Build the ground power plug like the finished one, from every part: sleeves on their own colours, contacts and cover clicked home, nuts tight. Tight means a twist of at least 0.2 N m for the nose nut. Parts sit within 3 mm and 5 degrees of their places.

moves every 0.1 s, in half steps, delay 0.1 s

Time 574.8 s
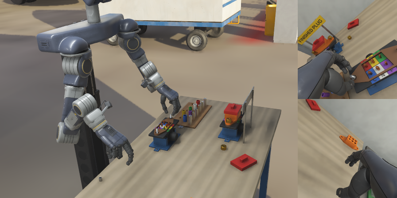C524 R460665496500600500588500453069t515505625i524588626m506589626r490540566l479539560e398665549 L512671603500600500412500547025t514473624i524433625m506433625r490458560l478460555e493663682

L462444459500516500500r500500503l500500502e560480422
L444470439500522500500e549480419
L433494427500524500500r500500502e530482425
L429510425500526500500r500500502l501500502e515486435
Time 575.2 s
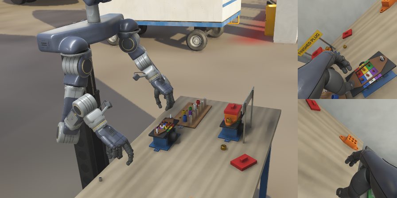C524 R460665496500600500588500453069t515505625i524588626m506589626r490540566l479539560e398665549 L505661594500600501417499556024t515473624i524434625m506433625r490458563l478460557e504659665

L428516425498526501500e508488439
L428518425498528501500r500501501e505488438
L429518425498528501500r500501501l500501501e501486438
L431518424498526501500e496484438
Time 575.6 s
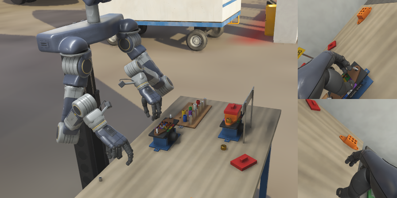C524 R459665496500600500588500453069t515505625i524588626m506589626r490540566l479539560e398665549 L488665575500600501432499573024t515473624i524434625m506433625r490459565l479460559e507656650

L431518424497526499500e493482438
L431516424497528499500e490480439
L430516426498528501500e486478441
L430518426498526501500e482476442
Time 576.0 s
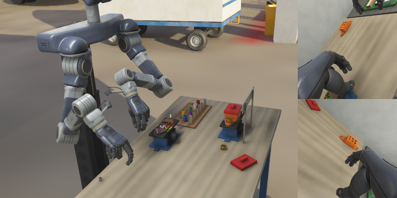C524 R459665496500600500588500453069t515505625i524588626m506589626r490540566l479539560e398665549 L472669557500600501448499585024t515473624i524434625m506433625r490460566l478461559e505652635

L432518425498526501500e479476441
L432518425498528501500e476474443
L431518424498528501500e472472445
L431516424498526501500
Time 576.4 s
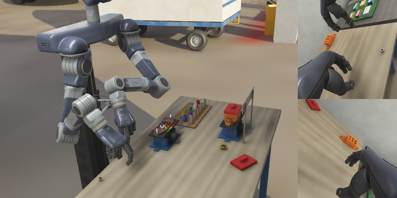C524 R459665496500600500588500453069t515505625i524588626m506589626r490540566l479539560e398665549 L457673540500600501466499594024t515473624i524434625m506433625r490460566l478461559e500646622

L432516425498526501500
L435520426496526500500
L440530432496524500500
L449540439498522501500
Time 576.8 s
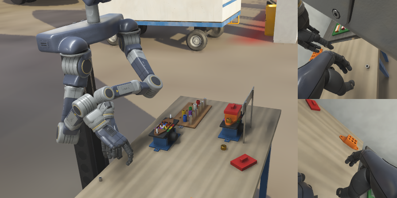C524 R459665496500600500588500453069t515505625i524588626m506589626r490540566l479539560e398665549 L442677523500600501485499599024t515473624i524434625m506433625r490460566l478461559e491639609

L463556457498516501500
L478566473497510499500e470500491
L492562489e481504499
L499546498498502501500
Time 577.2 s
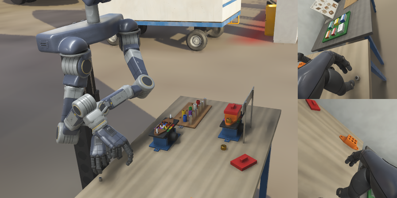C524 R459665496500600500588500453069t515505625i524588626m506589626r490540566l479539560e398665549 L434690514500600501496499600024t515473624i524434625m506433625r490460566l478461559e481637604

L502526504
hold
hold
hold
L499508503
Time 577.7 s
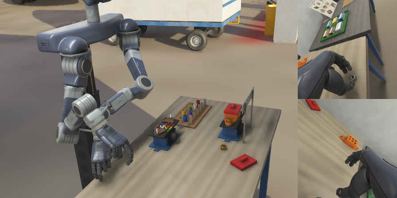C524 R459665496500600500588500453069t515505625i524588626m506589626r490540566l479539560e398664549 L434695514500600500496500600024t515473624i524434625m506433625r490460566l478461559e480638605

L497518504
L497522504
L498520505
L498512505
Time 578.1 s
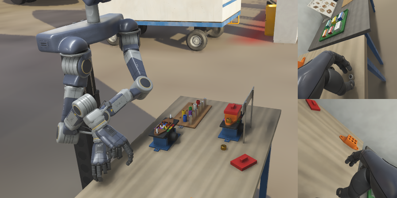C524 R459665496500600500588500453069t515505625i524588626m506589626r490540566l479539560e398664549 L434697514500600500496500600024t515473624i524434625m506433625r490460566l478461559e479639605

hold
L501498502
hold
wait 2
Lt500496500i500504500m500505500
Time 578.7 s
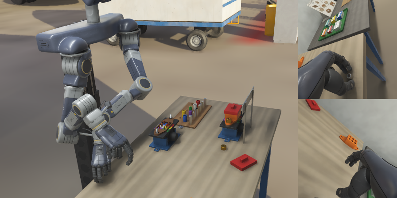C524 R459665496500600500588500453069t515505625i524588626m506589626r490540566l479539560e398664549 L434700514500600500496500600024t515473624i524434625m506433625r490460566l478461559e478639605

hold
Lt500496500i500504500m500505500
Lt500497500i500504500m500505500
Lt500497500i500504500m500505500
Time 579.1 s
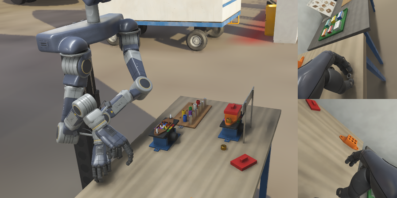C524 R459665496500600500588500453069t515505625i524588626m506589626r490540566l479539560e398664549 L434700514500600500496500600015t515469624i524438625m506439625r490460566l478461559e478639605

Lt500497500i500504500m500505500
Lt500497500i500505500m500505500
Lt500501500i500505500m500501500
Li500503500m500499500
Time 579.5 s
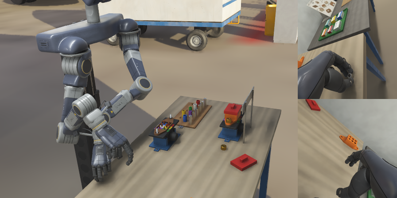C524 R459665496500600500588500453069t515505625i524588626m506589626r490540566l479539560e398664549 L434700514500600500496500600007t515466624i524443626m506444626r490460566l478461559e478639605

Lt501495499i499500500m500502499
Lt501490498i499501499m500504498r500500497l501499498
Lt501495499m500503499
L500486504i499503499m500503499r500500497l501500497
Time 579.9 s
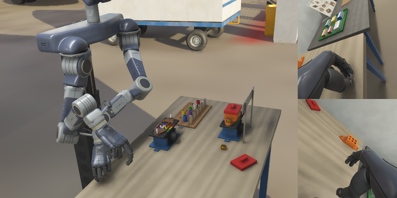C524 R459665496500600500588500453069t515505625i524588626m506589626r490540566l479539560e398664549 L434700514500600500496500600006t515465624i524444626m506444625r490460564l479461558e478639605

L503462505500498500500t500496499i499504499m500504499r500500497l500500498
L515442515500492500500t500494498m500504498l500500498
L531434531500484500500r500500497l500500498
L548440547500476500500t500493498i500503498l501499498e547506520
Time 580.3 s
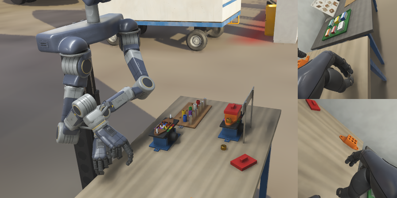C524 R459665496500600500588500453069t515505625i524588626m506589626r490540566l479539560e398664549 L436691516500600500492500600006t515466624i523444625m507445625r490460561l479461555e481639606

L561452558500470500500t500492498i499504498r500499497l501499498
L569462565502466499500t500491497m499504498l500499498
L570466567502464499500
L569466565502466499500r499499498l500499498
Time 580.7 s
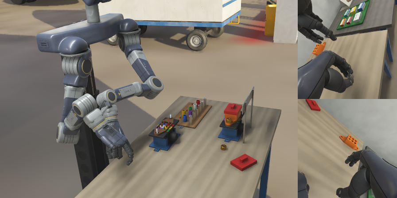C524 R460665496500600500589500453069t515505625i524588626m506589626r490540566l479539560e398664549 L450680529499600500469500595005t515465624i523444625m506445625r490459558l479459553e492642613

L569466565502466499500t500492498e533514535
L569466565502464499500e530510534
L571466564502464499500e525512534
L570466567502466499500e523512533
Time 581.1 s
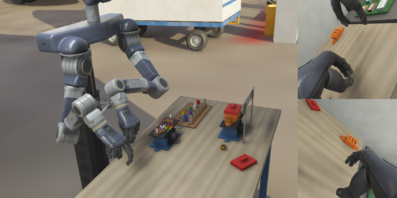C524 R459665496500600500588500453069t515505625i524588626m506589626r490540566l479539560e398664549 L466673542499600500445500584005t515465624i523444625m506445625r490458556l478458551e499646621

L570466567502466499500e522510531
L569466565502464499500e519508531
L571466564502464499500e518506529
L569472565502466499500e517506532
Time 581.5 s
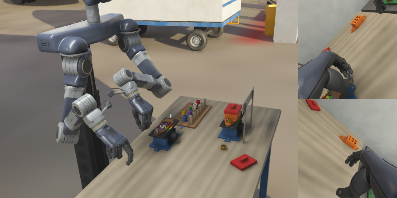C524 R459665496500600500589500453069t515505625i524588626m506589626r490540566l479539560e398665549 L481665556499600500425500566005t515465624i523444625m506445625r490458556l478458551e503649629

L568484563502466499500r500499499e515510535
L553506551502472499500
L531532531502484499500
L512542514500494500500
